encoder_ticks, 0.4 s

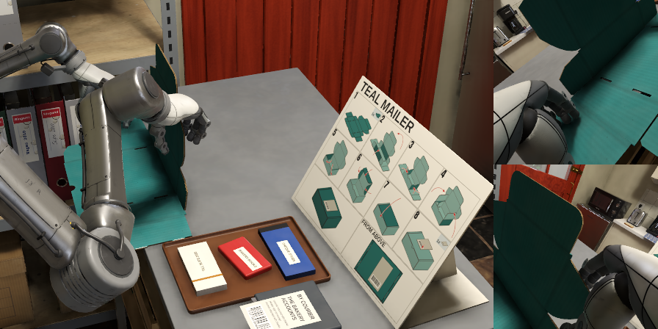R joints 22 37 -43 128 16 -75 58, 557 -111 1025, 9 24 -97, 98 17 14, 45, tips 14 20 134, 25 82 135, 7 81 135, -11 82 131. L joints 9 22 -6 105 44 -74 -19, 569 265 879, -3 -12 -99, -80 59 -5, 79, tips 11 -3 134, 25 -98 135, 7 -98 135, -11 -99 131. Torso joints 875. Base. Camera -72 -1319 1864, 46 70 -55, 83 -55 0
2299,2465,1561,3504,2224,1199,2703,45,14,20,134,25,82,135,7,81,135,-11,82,131,2145,2302,1974,3237,2552,1208,1830,79,11,-3,134,25,-98,135,7,-98,135,-11,-99,131,875,0,0,2048

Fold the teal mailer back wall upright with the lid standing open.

2287,2590,1532,3515,2368,1436,2473,44,13,20,134,25,79,135,7,81,135,-11,81,131,2139,2297,1976,3222,2558,1224,1819,77,11,-5,134,25,-98,135,5,-99,137,-11,-99,131,874,0,0,2048
